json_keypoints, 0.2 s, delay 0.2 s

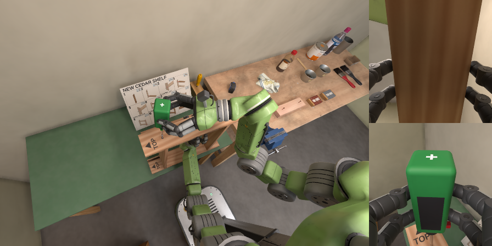R 478 189 604, 44 84 -33, 89 -46 2, 35, tips 18 -23 146, 18 27 146, -18 26 146, -18 -25 146. L 474 46 406, 0 0 100, 100 -6 0, 88, tips 19 53 146, 18 -51 146, -18 -51 146, -18 52 146. Base. Camera 273 283 1035, 34 -29 -90, -45 -88 11
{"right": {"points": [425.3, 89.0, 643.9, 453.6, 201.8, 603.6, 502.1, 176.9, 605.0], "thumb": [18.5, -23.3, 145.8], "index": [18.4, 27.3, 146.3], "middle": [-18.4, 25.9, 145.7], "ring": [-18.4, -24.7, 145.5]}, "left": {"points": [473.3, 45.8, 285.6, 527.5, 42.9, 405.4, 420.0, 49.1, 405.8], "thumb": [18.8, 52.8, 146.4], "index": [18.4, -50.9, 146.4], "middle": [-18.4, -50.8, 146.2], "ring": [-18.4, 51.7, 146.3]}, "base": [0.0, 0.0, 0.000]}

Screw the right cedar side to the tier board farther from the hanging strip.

{"right": {"points": [424.7, 88.8, 644.4, 459.4, 198.3, 604.3, 494.9, 180.1, 605.3], "thumb": [18.5, 15.9, 125.7], "index": [18.4, -29.6, 103.3], "middle": [-18.4, -29.0, 104.8], "ring": [-18.4, 28.4, 111.5]}, "left": {"points": [473.1, 45.9, 285.6, 519.3, 43.3, 405.4, 428.1, 48.6, 405.8], "thumb": [18.8, 50.7, 147.2], "index": [18.4, -45.3, 147.3], "middle": [-18.4, -44.3, 147.1], "ring": [-18.4, 45.6, 147.2]}}
